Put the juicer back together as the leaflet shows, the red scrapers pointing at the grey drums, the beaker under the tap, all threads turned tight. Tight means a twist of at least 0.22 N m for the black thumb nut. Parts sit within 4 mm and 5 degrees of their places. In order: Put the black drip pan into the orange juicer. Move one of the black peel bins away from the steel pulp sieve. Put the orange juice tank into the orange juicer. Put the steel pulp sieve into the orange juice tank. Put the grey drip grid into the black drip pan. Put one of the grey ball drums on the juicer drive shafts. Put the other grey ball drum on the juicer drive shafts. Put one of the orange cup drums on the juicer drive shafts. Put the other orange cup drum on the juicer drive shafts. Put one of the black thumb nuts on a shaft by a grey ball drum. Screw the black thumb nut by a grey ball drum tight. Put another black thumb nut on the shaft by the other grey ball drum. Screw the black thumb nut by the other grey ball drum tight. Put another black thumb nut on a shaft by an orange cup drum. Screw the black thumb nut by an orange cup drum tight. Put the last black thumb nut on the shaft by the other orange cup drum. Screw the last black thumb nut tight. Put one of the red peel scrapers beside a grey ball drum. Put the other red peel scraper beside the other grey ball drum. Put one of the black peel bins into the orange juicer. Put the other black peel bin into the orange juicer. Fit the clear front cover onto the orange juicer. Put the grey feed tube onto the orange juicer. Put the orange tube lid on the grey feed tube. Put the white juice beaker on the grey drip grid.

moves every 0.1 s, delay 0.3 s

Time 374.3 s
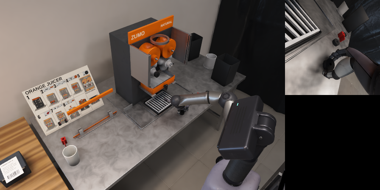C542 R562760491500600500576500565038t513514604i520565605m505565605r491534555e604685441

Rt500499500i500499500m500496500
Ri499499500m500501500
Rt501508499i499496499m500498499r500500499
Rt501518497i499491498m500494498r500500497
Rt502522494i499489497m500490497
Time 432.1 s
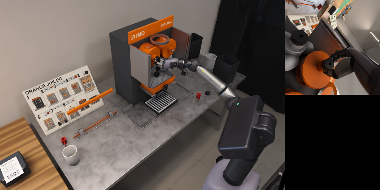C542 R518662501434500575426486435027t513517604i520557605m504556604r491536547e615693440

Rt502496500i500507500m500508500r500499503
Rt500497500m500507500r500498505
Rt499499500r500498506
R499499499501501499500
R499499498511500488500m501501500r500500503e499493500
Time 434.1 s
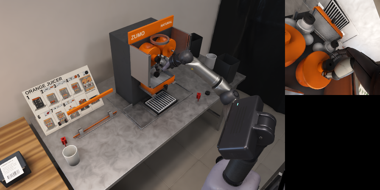C542 R518663502434499575491599493043t513511604i520567605m506567605r491534555e603677438

R500498499546500447500
R500498499547500447500e500500500
R500498499547500448500
R500499498547500448500
R500498498546500448500
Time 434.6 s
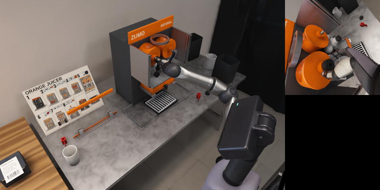C542 R519663502434500576558564551043t513511604i520567605m506567605r491534555e600672437

R499498498546500448500
R499498498547500448500
R499499498547500448500e519505500
R499499498547500447500
R499499497547500447500
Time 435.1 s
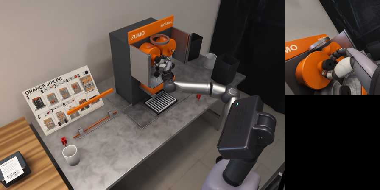C542 R519663502434500575572470563043t513511604i520567605m506567605r491534555e602673437

R499499497547500447500
R499499497547500448500e523503496
R499500498546500448500
R499500498546500447500
R500500499546500447500
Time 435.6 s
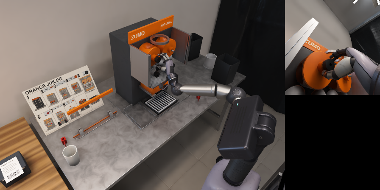C542 R519662502435500576521404518043t513511604i520567605m506567605r491534555e610674436

R500500499547500447500
R500500499547500447500
R500501499546501446500
R500500499546501446500
R501500499546501447500
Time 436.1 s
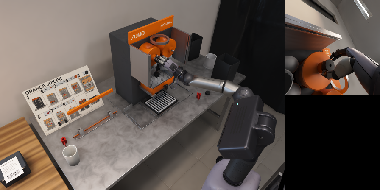C542 R518662501434499575451424456043t513511604i520567605m506567605r491534555e616670433

R501499499546500447500
R501499499546500447500t500501500
R500499499546500446500t500505500i500496500m500496500
R500500499546501447500
R500499499538501457500t500505500i500496500m500496500e455481466
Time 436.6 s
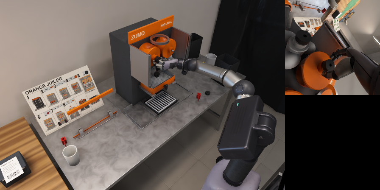C542 R518663501434499575425513435043t513511604i520567605m506567605r491534555e605651422

R500499499523500473500t500504500i500496501m500496501
R499499499510500488500t499499500i500496501m500496501
R499500499i500496500m500496500
Ri500494500m500495500
Ri500494500m500495500
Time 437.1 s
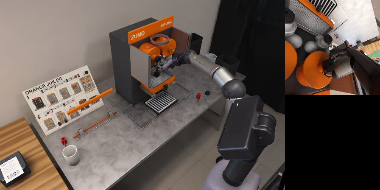C542 R518663501434499575459584465034t513515605i520562605m506562605r491534555e587641409

Rt500501500i500499500m500499500
Rt501513498i499495498m500496498
R500498499491500510500t502524495i499490497m499491496r500500498
R499499498477500526500t502529491i498486495m499487494
R500499498464500541500t503527492r500500498
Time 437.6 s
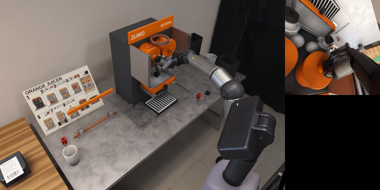C542 R518663501434500575462586467031t513514604i520557606m506557606r491534555e586640408

R500499498457500550500t503528491i498484495m500486495r500500498
R500498498454500553500m500487495r500500498e546528535
R500498499453499553500t504529491r500500498
R500498499453499554500r500500498
R500498499453499554500
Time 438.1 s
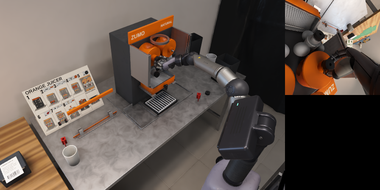C542 R518663501435500576432544442026t511517604i520556605m505556605r491534552e594644415

R500499499453500554500r500501498e535548530
R501499499453500553500
R501499499453500553500
R501499499453499553500t506529490i498486495r500501498
R501499499453500554500
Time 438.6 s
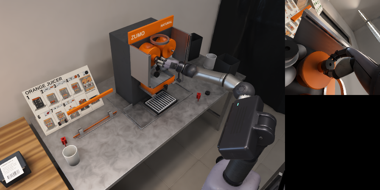C542 R518663502435499576435449444026t511516604i520555605m506556605r491535549e611659428

R501500499453500554500
R501500499453500553500
R500501499453500553500
R500501499453500553500
R500501498453501553500t506530490
